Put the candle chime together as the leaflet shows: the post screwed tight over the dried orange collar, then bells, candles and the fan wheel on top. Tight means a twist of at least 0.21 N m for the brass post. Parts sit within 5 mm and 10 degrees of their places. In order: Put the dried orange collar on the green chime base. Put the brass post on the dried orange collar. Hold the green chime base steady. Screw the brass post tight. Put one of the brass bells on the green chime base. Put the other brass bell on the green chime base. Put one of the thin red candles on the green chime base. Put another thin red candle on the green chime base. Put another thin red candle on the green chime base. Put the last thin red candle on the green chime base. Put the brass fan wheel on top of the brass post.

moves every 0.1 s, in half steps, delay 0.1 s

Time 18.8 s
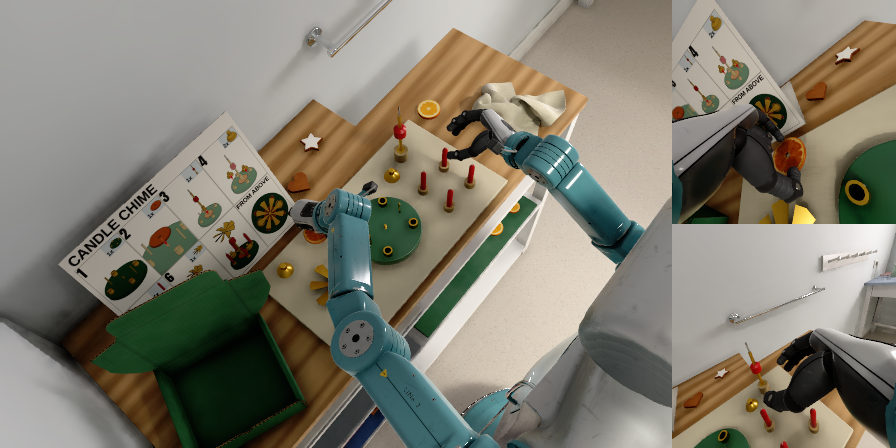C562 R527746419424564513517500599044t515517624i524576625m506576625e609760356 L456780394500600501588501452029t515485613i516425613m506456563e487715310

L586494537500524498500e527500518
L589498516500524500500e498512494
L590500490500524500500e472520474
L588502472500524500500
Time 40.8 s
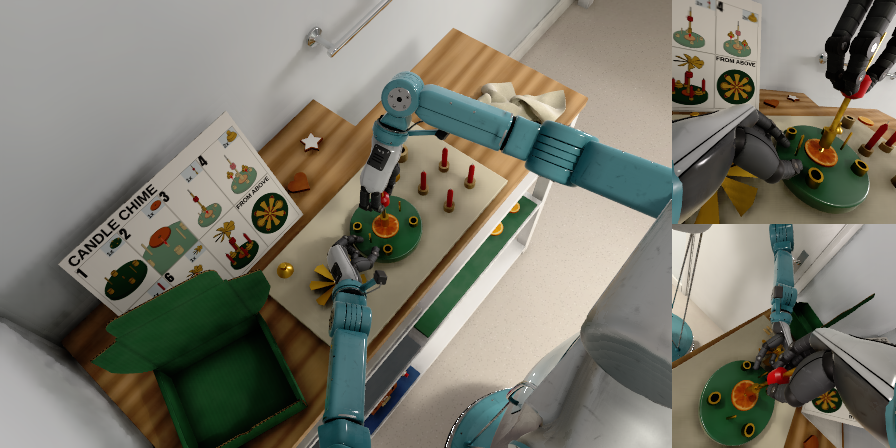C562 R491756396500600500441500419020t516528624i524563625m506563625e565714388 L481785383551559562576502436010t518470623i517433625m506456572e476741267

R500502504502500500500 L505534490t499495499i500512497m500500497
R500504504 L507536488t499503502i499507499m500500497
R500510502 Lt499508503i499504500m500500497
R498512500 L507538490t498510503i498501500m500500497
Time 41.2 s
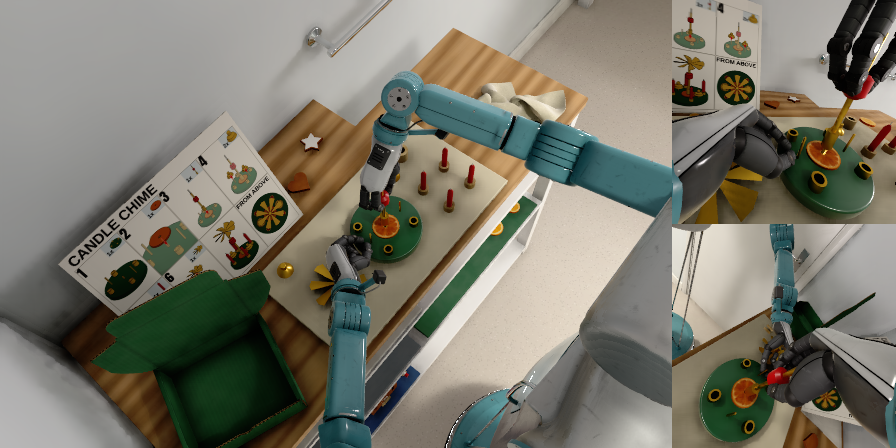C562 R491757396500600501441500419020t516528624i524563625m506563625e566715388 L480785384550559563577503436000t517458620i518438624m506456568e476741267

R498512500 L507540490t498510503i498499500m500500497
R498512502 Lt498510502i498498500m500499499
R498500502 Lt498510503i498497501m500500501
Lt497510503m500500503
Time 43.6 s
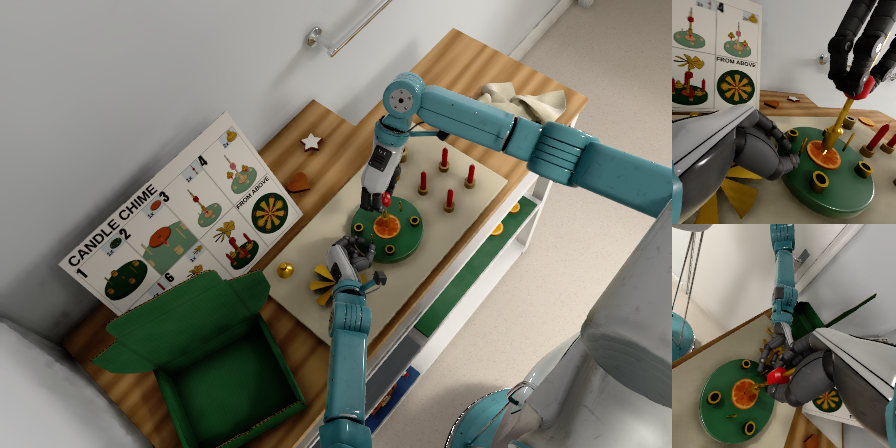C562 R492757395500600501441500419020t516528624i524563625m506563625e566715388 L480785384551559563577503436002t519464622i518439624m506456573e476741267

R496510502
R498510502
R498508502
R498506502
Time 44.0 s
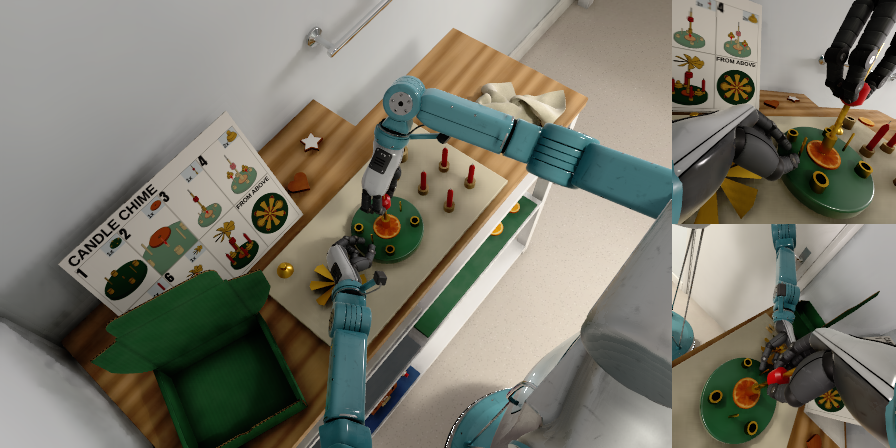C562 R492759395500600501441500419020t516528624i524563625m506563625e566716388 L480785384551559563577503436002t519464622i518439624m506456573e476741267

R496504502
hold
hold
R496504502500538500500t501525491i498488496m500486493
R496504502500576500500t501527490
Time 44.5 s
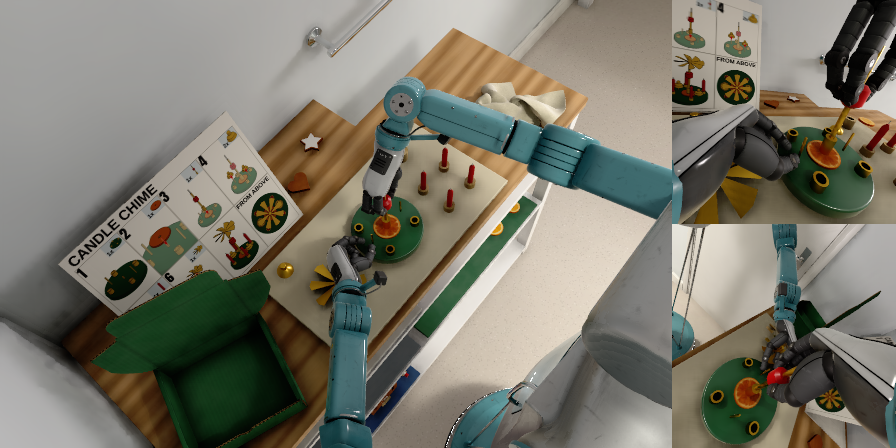C562 R492759395500600501439501421020t516528624i524563625m506563625e566716388 L480785384551559563577503436002t519464622i518439624m506456573e476741267

R498504502500596502500t501528490
R496504502500606500500i498488496
R496504502498612500500
R496504502498614502500
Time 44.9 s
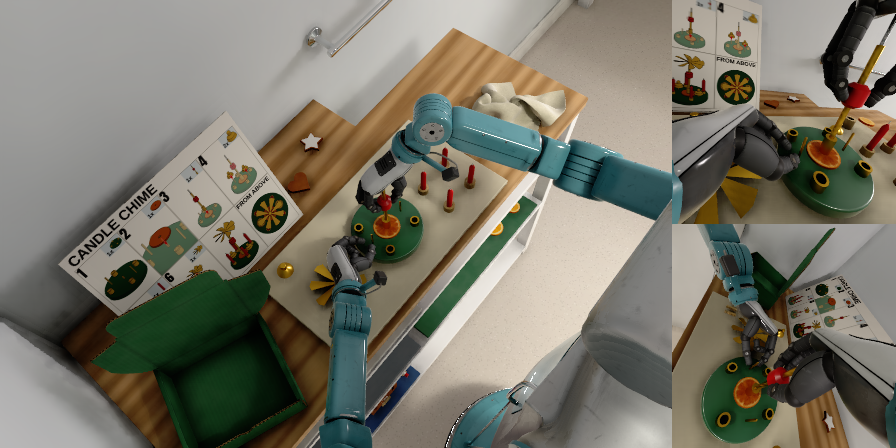C562 R492759396501600501402501480020t515528624i524563625m507563625e579730389 L480785384551559563577503436002t519464622i518439624m506456573e476742267

R498504502500614502500
R498504502500614500500e480518467
R496504502500614500500
R496504502502614500500t504528490m498485493
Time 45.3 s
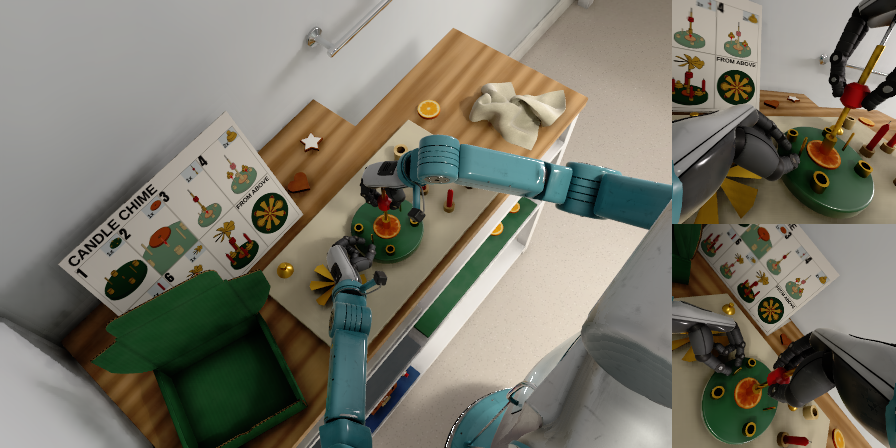C562 R492759396501600500425501566020t514528624i524562625m507563625e578737381 L480785384551559563577503436002t519464622i518439624m506456573e476741267

R496504502502614500500e431490446
R496504500500614500500e426462467
R498504500500612498500e425434483
R498504502502612498500t505527491m499486494e421414481
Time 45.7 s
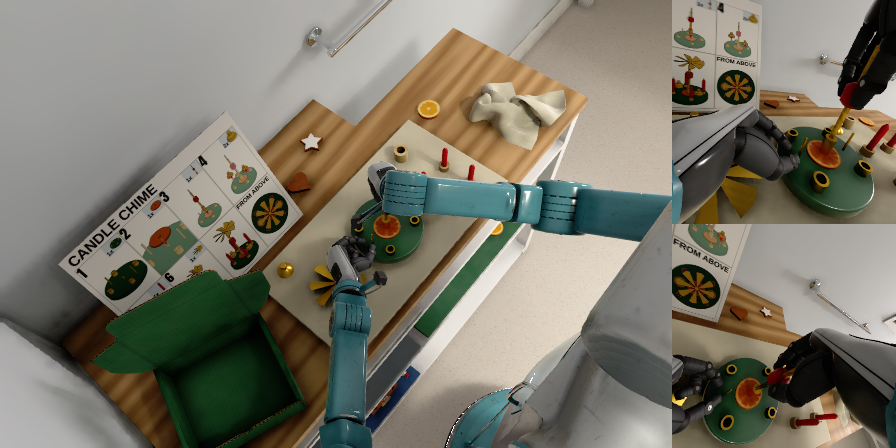C562 R492759396500600499486501599019t514528624i524562625m506563625e567734374 L480785384551559563577503436002t519465622i518439624m506456573e476742267

R496504502502586498500t502513497i499495499m500493498e439426482
R496504502502542500500t500499500i500501500m501500500
R496502502502484502500m500501500e514492531
R496504502500432500500t501498500i500502500m500501500e554510569
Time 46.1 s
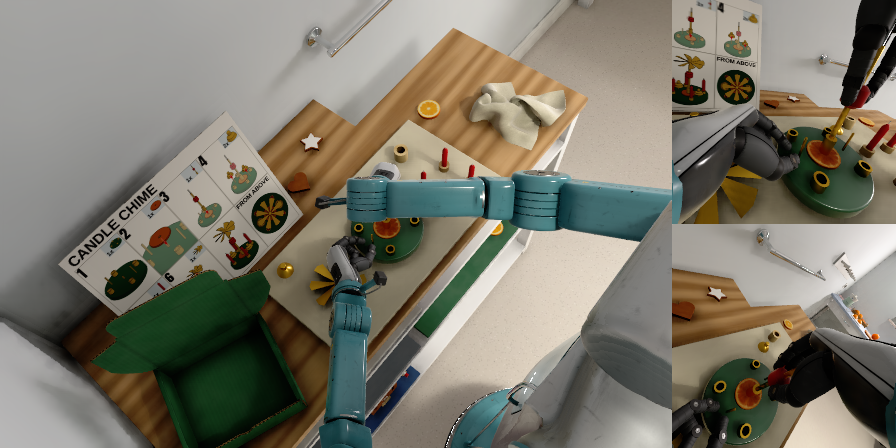C562 R492759396500600500532500595022t513527624i524564625m507565626e555721371 L480785383551559563577503436002t519465622i518439624m506456573e476742267

R498504502500400498500t501498500i500502500m500501499
R500506500498392498500t500497500i500504500m500503499e585516577
R500504500498390498500i500503500
R500504502498390498500
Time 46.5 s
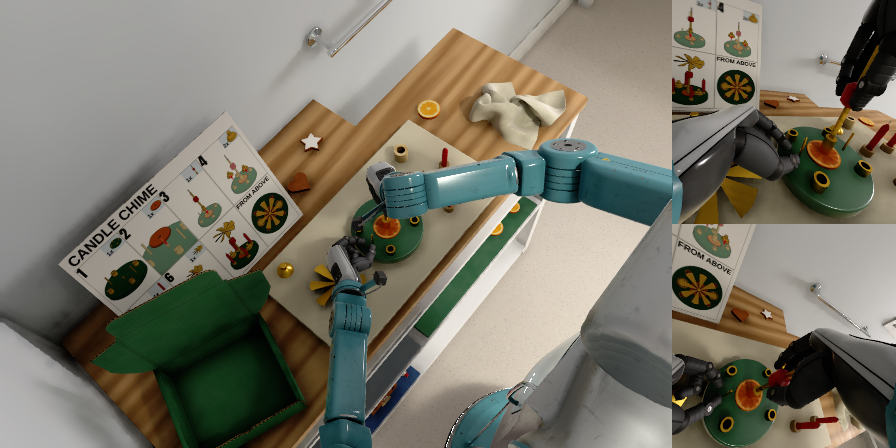C562 R491759395500600501465499594028t514524624i524566625m506567625e569723386 L480785383551559563577503436002t519465622i518439624m506456573e476742267

R500502502498390500500i500501500
R500502502498390500500t501501500i500501500m500501501
R500502502498390500500
R498502504498392502500i499501500
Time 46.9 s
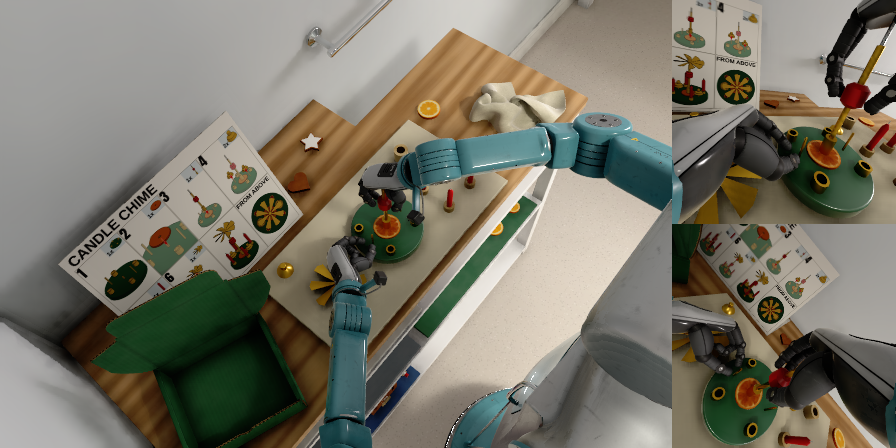C562 R492760395501600501405501532030t515524624i524568625m506569625e586721398 L480785383551559563577503436002t519465622i518439624m506456573e476742267

R498500504498396502500
R498500504498400502500
R496500504498400500500t500505500i500497501m500495500
R496500504500398500500
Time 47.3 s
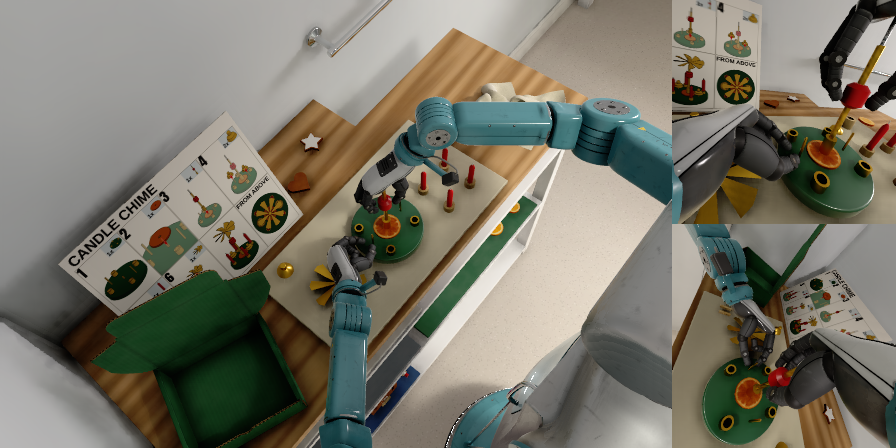C562 R492760395500600500405500468030t515524624i523569625m506569626e586718400 L481785383551559563577503436002t519465622i518440624m506456573e476742267

R496500502500408502500t500505500i500496500m500494500
R498502500498446502500t500499500i500493500m500494500
R498502502500494500500i500493500m500494500
R498502504502550498500i500496499m500500499
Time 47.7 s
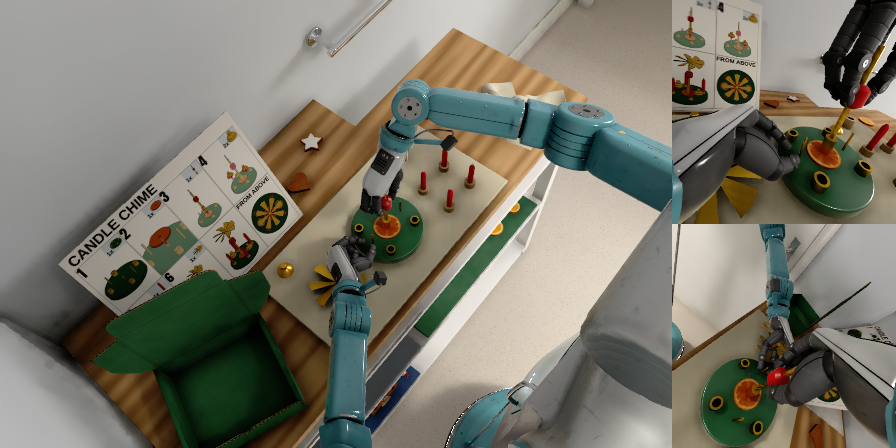C562 R492759395499600499432499426023t516525625i524564626m506563626e573713395 L480785383551559563577503436002t519465622i518440624m506456573e476742267

R498504504500588498500t500513497m500497498
R500504504500600500500t502524494i498493497m500492496
R498502502500600500500t504532489i498488496m499486494e549526509
R496502502500600502500i498486495m499485493
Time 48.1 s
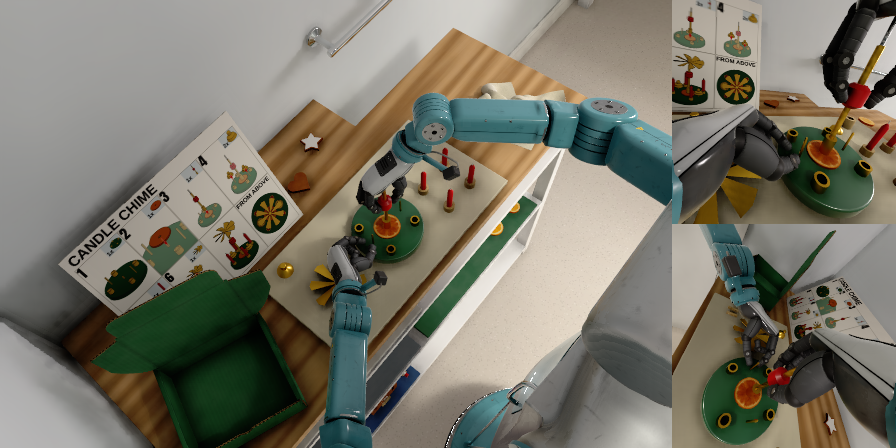C562 R492760395500600501403501477020t515528624i524563626m506563626e584717399 L481785384551559563577503436002t519465622i518440624m506456573e476742267

R496502502498602502500i498485495m499484493
R496502500500604500500
R494502500500606500500
R494502500500608500500
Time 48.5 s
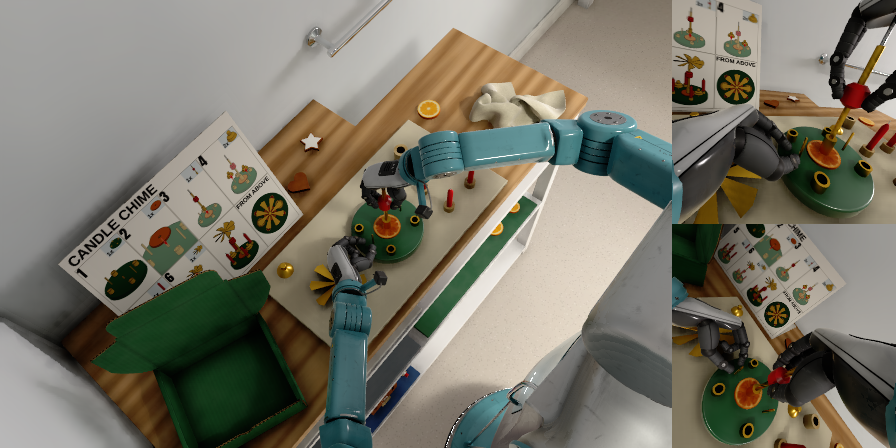C562 R492760396500600500418500557019t515528625i525562625m506562625e583723395 L481785383551559563577503436002t519465622i518440624m506456573e476741267

R496502502500608500500
R496502502500608500500e420500443
R496502500502608500500
R496502500502608498500e412472433
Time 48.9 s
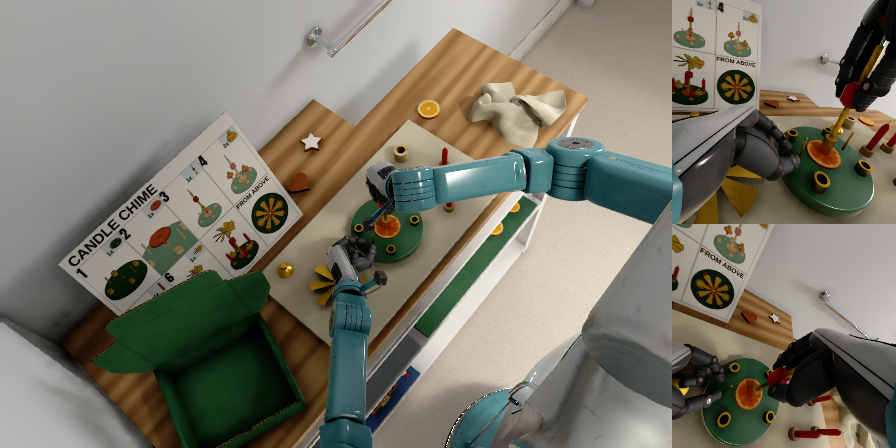C562 R492760396499600500481500598019t514528625i525561625m506562625e568724384 L481785383551559563577503436002t519465622i518440624m506456573e476741267

R496502500500604498500t504525492i497490496m500488495e414446443
R496502500500568498500t502509498i499496499m500495498
R496500500500522498500t500499500i501500500m500500499e480472493
R494500502500466500500t501498500i501501500m500501500e523480543
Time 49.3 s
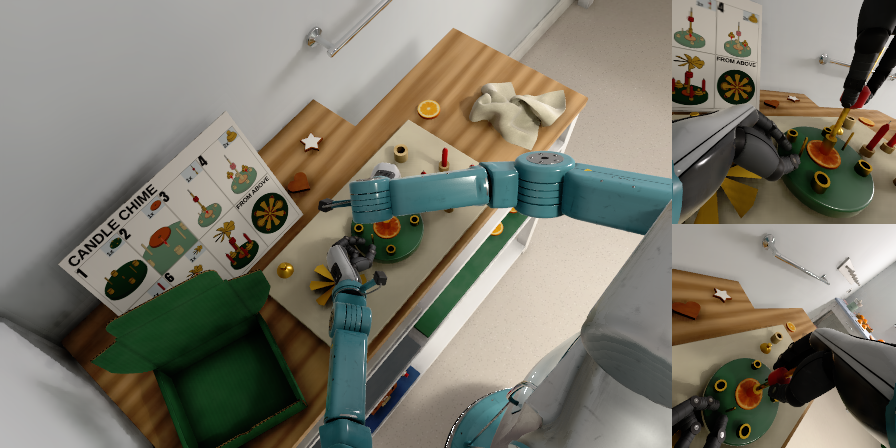C562 R492760396500600500530500595021t514527625i525563626m506564626e557717377 L480785383551559563577503436002t519465622i518440624m506456573e476741267

R496502502500422500500t501498500i500501500
R500504500500398498500t501498500i500503500m500501500e577498581
R502506500498392496500t500496500i500506500m500504500
R500504500498390498500i499505500m500505499
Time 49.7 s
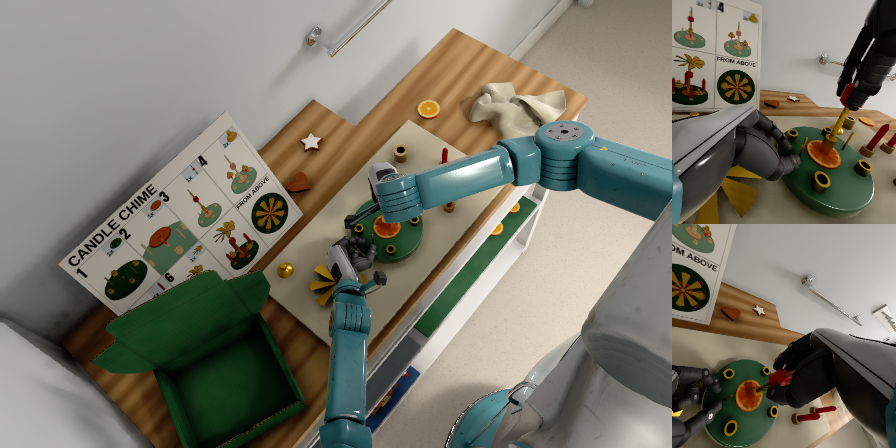C562 R491760396499600501476498597026t515525625i525564626m506566626e566716388 L480785383551559563577503436002t519465622i518440624m506456573e476741267

R500502502498390498500t500499500i499504500
R500502502498392498500t501501500m500501500
R498502502498392500500t501502500
R498502502498396500500
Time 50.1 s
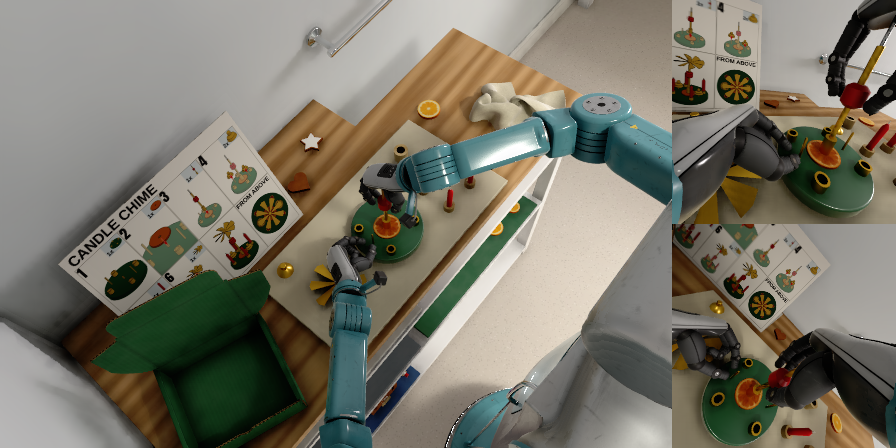C562 R492760395500600500415500552032t515523625i524569626m506570625e582715399 L480785383551559563577503436002t519465622i518440623m506456573e476741267

R498500504500402500500
R498500504498406500500
R498502504498408500500
R496500504498408502500t500505500i500495500m501495500
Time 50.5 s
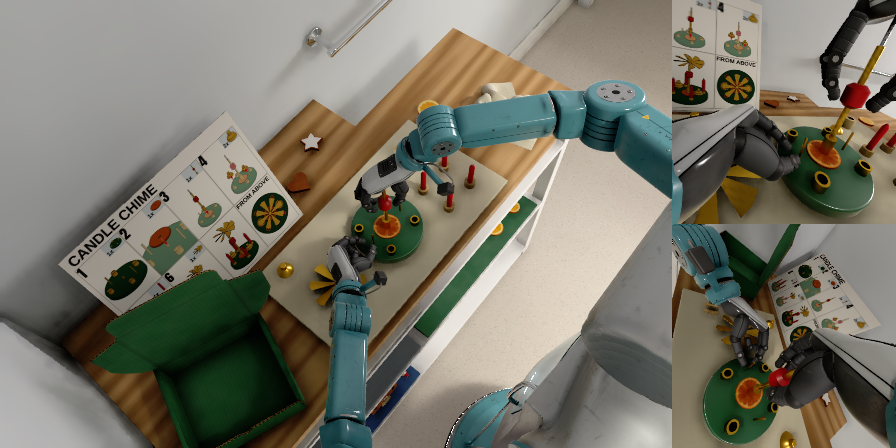C562 R492760395501600501401501484031t515524625i524569626m506569626e587711403 L481785383551559563577503436002t519465622i518440623m506456573e476741267

R496502504498406500500t500506500i500494500
R496502504500410500500t500506500i500494500m500494500
R496500500500442502500t500500499i500494500m500494500
R498502500500478500500t499503499i499498499m500499499
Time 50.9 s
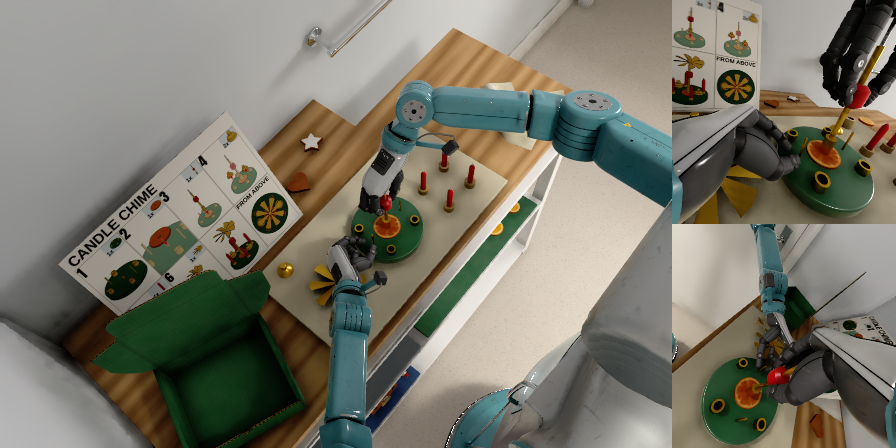C562 R492760395499600500432499427023t516526625i524564626m506563626e574709397 L481785383551559563577502436002t519466622i518440623m506456573e476741267

Rt500515496i499495498m500496498
R498502504t501526492i498491497m499492496
Rt502532488i498486495m499487494
Rt502530489
hold
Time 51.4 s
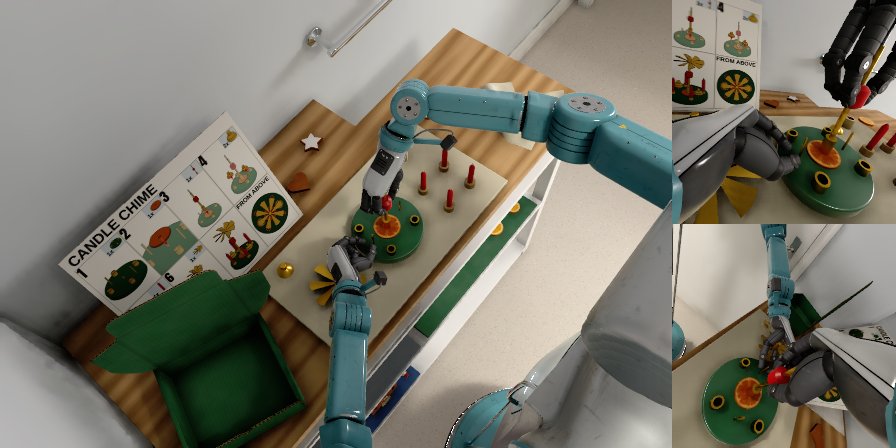C562 R492760396500600500433500426020t516528624i524563625m506563625e573709396 L481785383551559563577502436002t519466622i518440623m506456573e476741267

R496500502500522500500
R496502502500560500500
R498502502500588500500e572504538
R498502502498594502500
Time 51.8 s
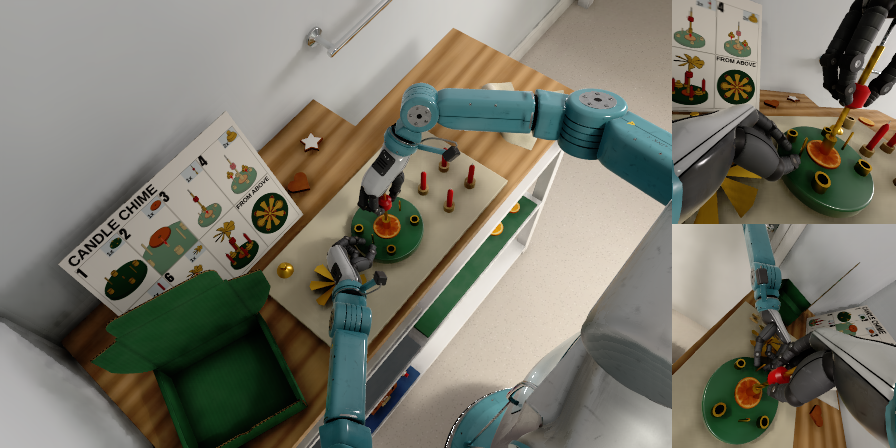C562 R492760396500600501415501447020t515528624i525563625m506563625e578711399 L481785383551559563577502436002t520466622i518440623m506456573e476741267

R496502500498590502500e541502517
R496502500498590500500
R496502502498594500500
R496502502500600500500
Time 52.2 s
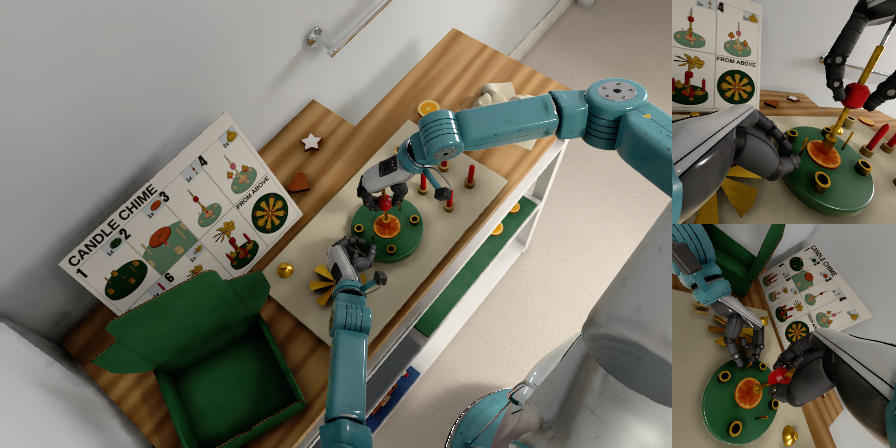C562 R492760395500600500401500511019t514528624i525562625m506563625e587711403 L481785383551559563577502436002t520466622i518440623m506456573e476741267

R496502502500604500500
R496502502500608500500
R496500502500608500500
R496500502500610500500
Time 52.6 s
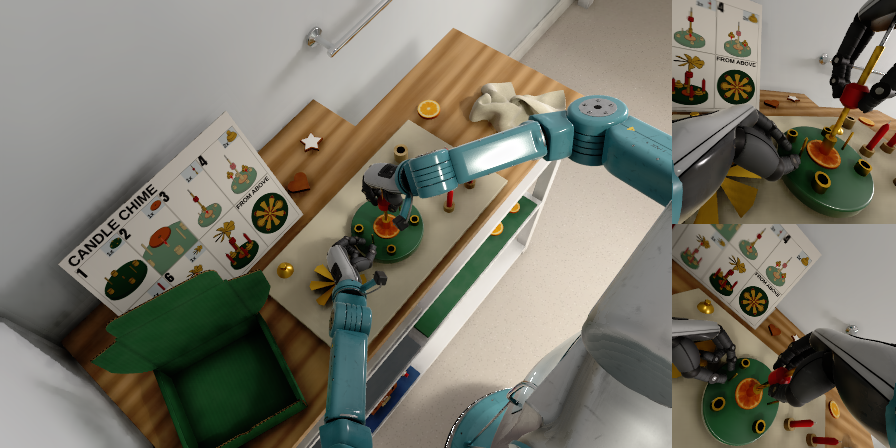C562 R492760395499600500442500581019t513528624i525562625m506563625e577716396 L480785383551559563577503436002t520466622i518440623m506456573e476741267

R496502502500610498500t506530489
R496500502500610498500e411492425
R496502502500608498500t506527490i497489496m500488495e413472425
R498500500500576498500t502513497i499495499m500494498e435466448
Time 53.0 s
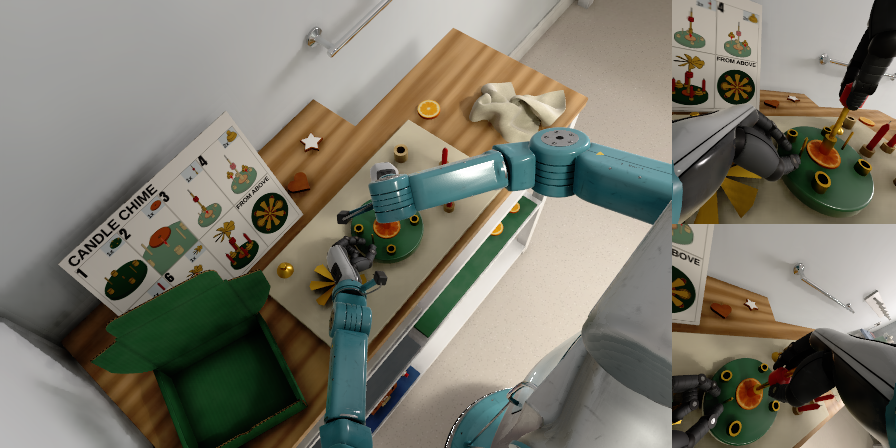C562 R492760396499600500507500600019t513528624i524562625m506563625e564716385 L480785383551559563577503436002t520466622i518440623m506456573e476741267

R498500500t500499500i501500500m499500500
R498500502500478498500i501501500m500501500e513488523
R498502500500430498500t500498500i500501500m500501500
R500502500500402498500t500498500i500502500m500501500e573496576
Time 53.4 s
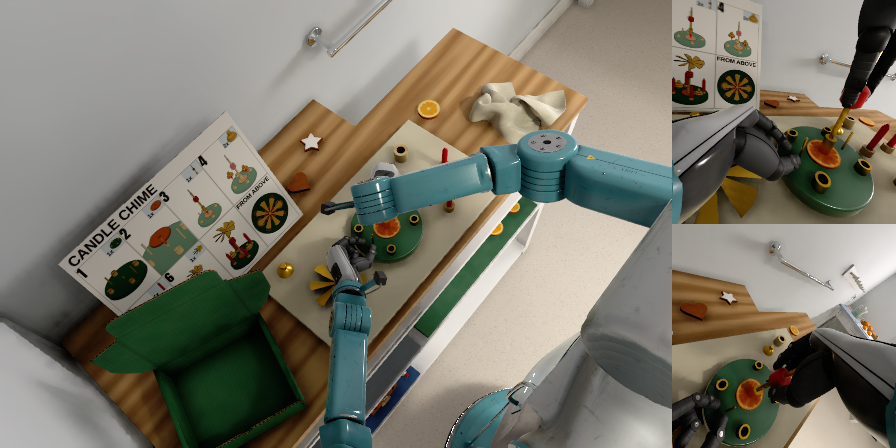C562 R491759396499600501516499599023t513526625i525563625m506566626e558712381 L480785383551559563577503436002t520466622i518440623m506456573e476742267

R500504500498394498500t500497500i500504500m500503500
R500504502498392498500t501497500i500504500m500504499
R500504502498392498500t502498500i499504500
R500502502498392498500t502500500m500501500
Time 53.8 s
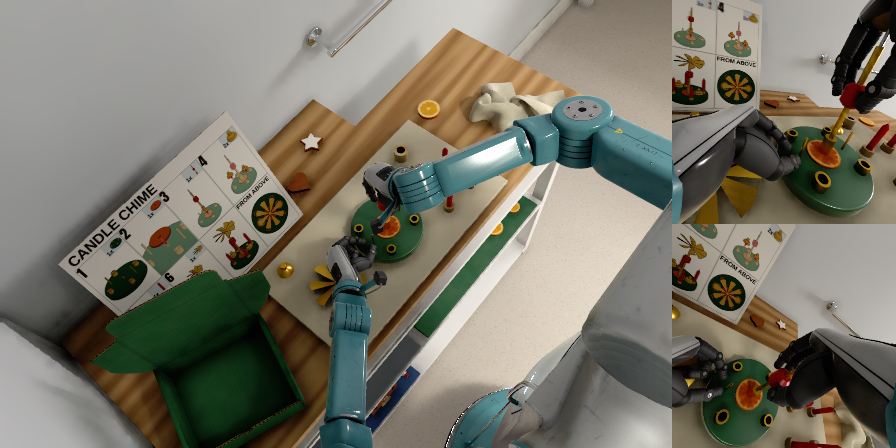C562 R491760395500600501443499582030t513523625i525567625m506569625e574711396 L480785383551559563577503436002t520466622i518440623m506456573e477741267

R498502502498394500500
R498502504498398500500
R498502504498404500500t500501500
R498500504498410500500
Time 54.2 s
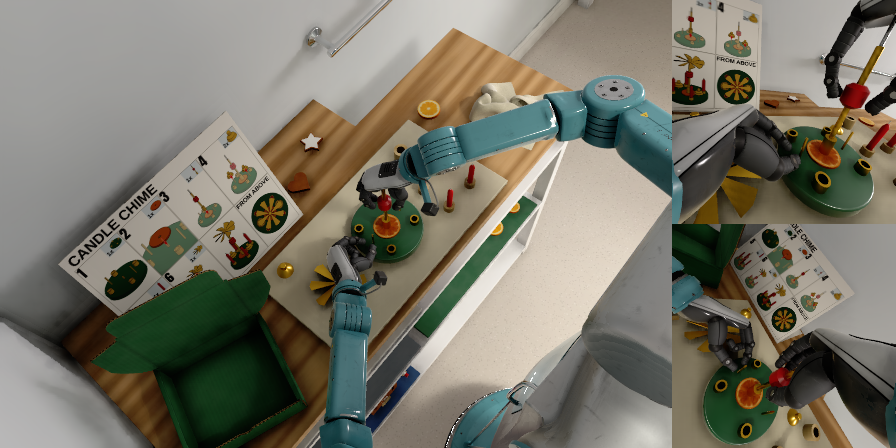C562 R492760395500600501401500512031t515524625i524569625m506569626e587708404 L481785383551559563577503436002t520466622i518440623m506456573e477741267

R496502504498414500500
R496502504498414500500t500503500i500498500m500498500
R496502504498410500500t500506500i500495500m500495500
R496502504500406500500m500495500
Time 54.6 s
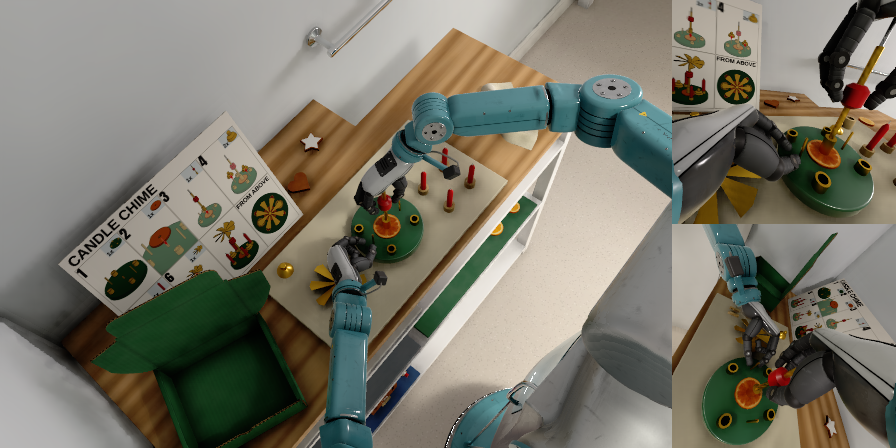C562 R492760396500600500409500459028t515525625i524568625m506568626e584708403 L481785383551559563577502436003t520466622i518440623m506456573e477741267

R496502500500428500500t500501500i500495500m500494500
R498500500498464500500i500499500m500494500
R498502502500514500500t499503499m501499500
R498502504502562498500t500515496i499495498m500496497e558502534
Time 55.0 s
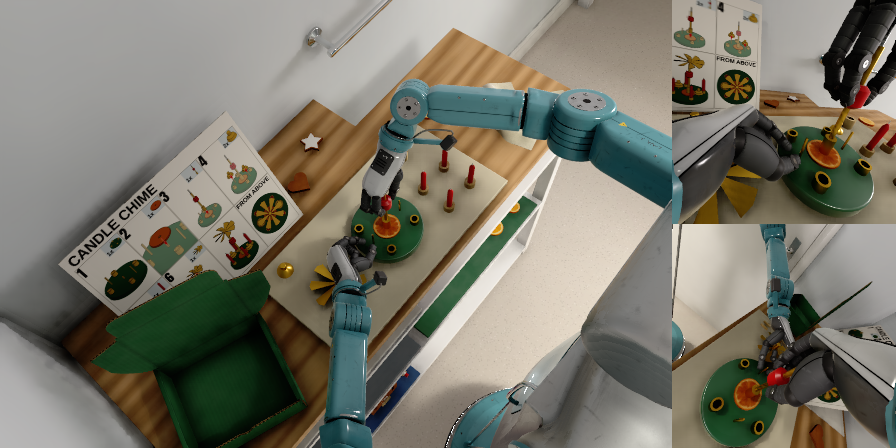C562 R492760395499600499432499427024t516525625i524564626m506563626e573708397 L481785383551559563577502436003t520466623i518440623m506456573e477741267

R500502502500586498500t501524493i498491497m500492496
R498502500498590502500t503527491i498488496m499488494
R496502500500588502500t505528490i498487496m499487494
R496502500500586500500t506529489i498486496m499486494
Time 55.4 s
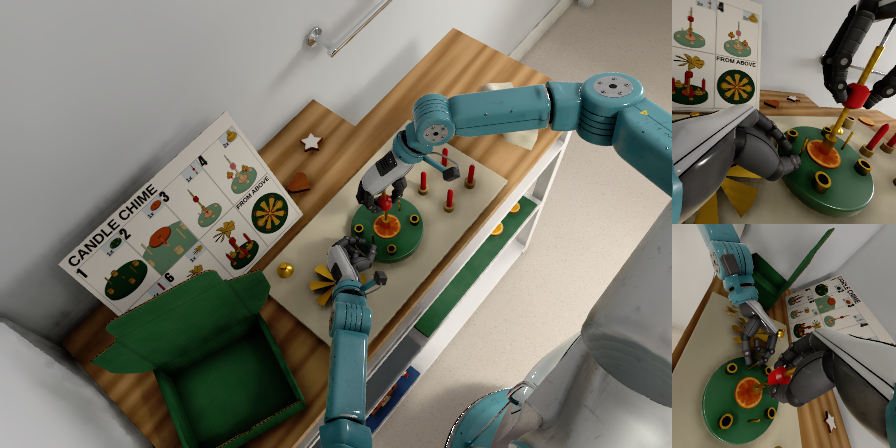C562 R492760396500600501401500485020t514529624i524564625m506563625e587707404 L481785383551559563577502436003t520466623i518440623m506456573e476742267

R496502500498586500500e502510498
R496502500498590500500m500487494
R496502500500598500500i498486495
R494502500502606500500
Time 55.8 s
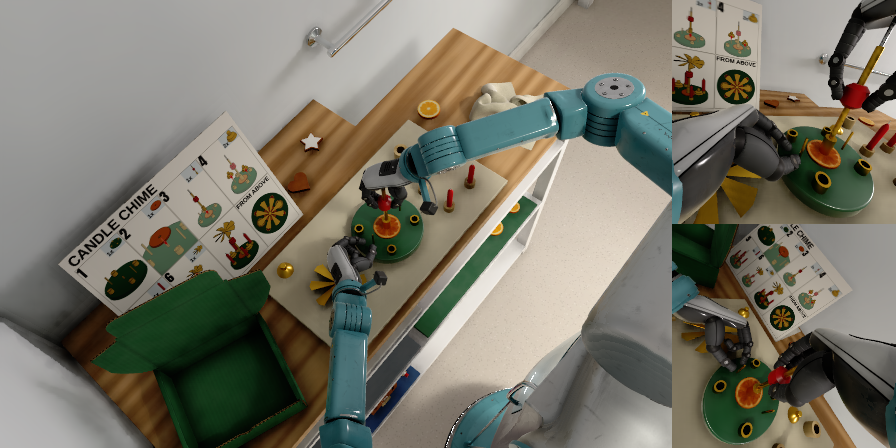C562 R492760396500600500408500540019t514529624i524563625m506563625e586708404 L481785383551559563577502436003t520466623i518441623m506456573e476741267

R494502500502608500500e431514458
R494500502500608500500
R494500502500610500500
R494500502500610500500
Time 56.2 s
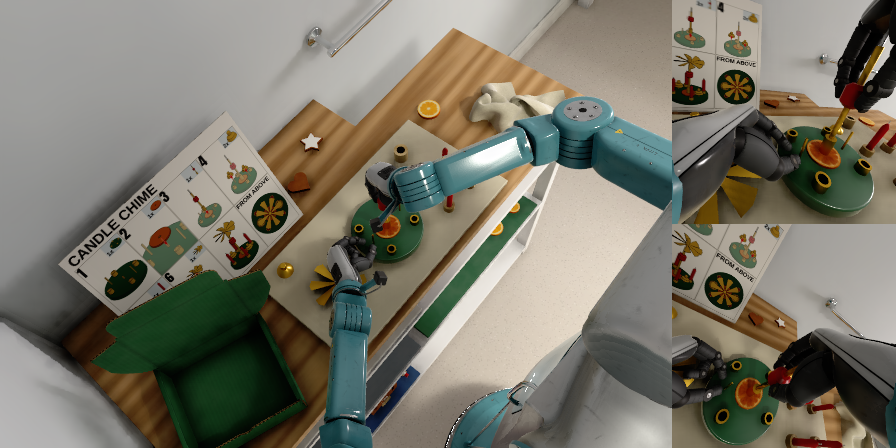C562 R492760396500600500462500593019t513529624i524563625m506563625e574712396 L480785383551559563577502436003t520466623i518440623m506456573e476741267

R494502500502608498500t508529489e413490419
R496502500502588498500t505517495i498493498m500493497e426472434
R496500500502548498500t501501500i500499500m500499500
R496500502500496498500t500499500i500501500m500501500e499480508
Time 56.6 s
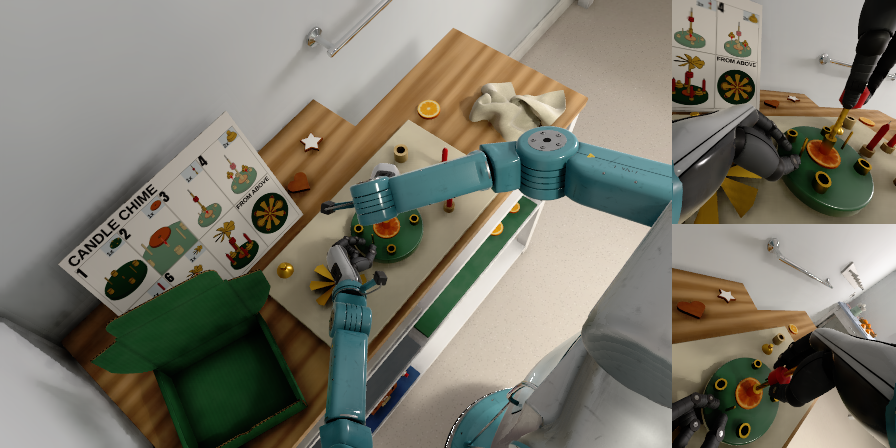C562 R492760396500600501530499595021t513528624i524564625m506564625e556710380 L480785383551559563577503436003t520466623i518441623m506456573e476742267

R496500502500442498500t500498500i500501500m500501500e539486552
R496502502498408500500t500498500i500502500m500501500
R500504500498394498500t500498500i500503500m500502500
R500502500500392498500t501496500i500504500m500504499
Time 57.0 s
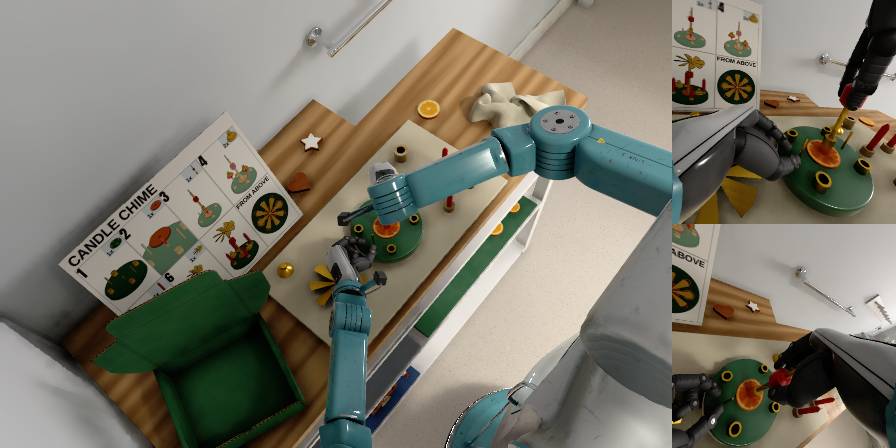C562 R491760396499600501485499599025t513526625i524565625m506566626e563708389 L480785383551559563577503436003t520466623i518441623m506456573e476742267

R500502502500392498500t502498500m500504499
R500502504498392498500t502499500
R500502504498392500500t501501500m500501500e566484538
R498502504498396500500m500499500
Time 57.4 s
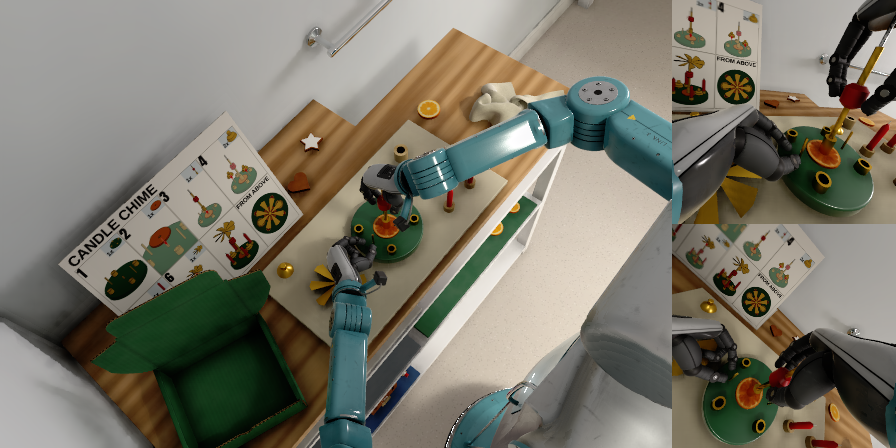C562 R492760395500600501419500559031t515523625i524569625m506570625e580707401 L480785383551559563577503436003t520466623i518441623m506456573e476742267

R498502504498406500500
R498502504498412500500
R496500504498416500500
R496500506498420500500
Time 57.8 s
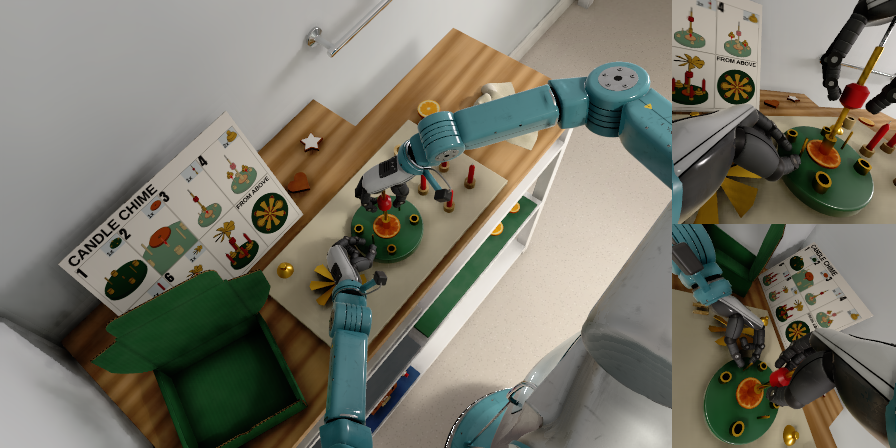C562 R492760395500600501400500495030t515524625i524569625m506569625e587704405 L480785383551559563577502436003t520466623i518441623m506456573e477741267

R496502504498420500500t500505500i500496500m500497501
R498504504500414500500t500506500i500495500m500496501
R498504502500412500500i500495500m500495500
R496502500500440500500t500500499i500494500m500494500
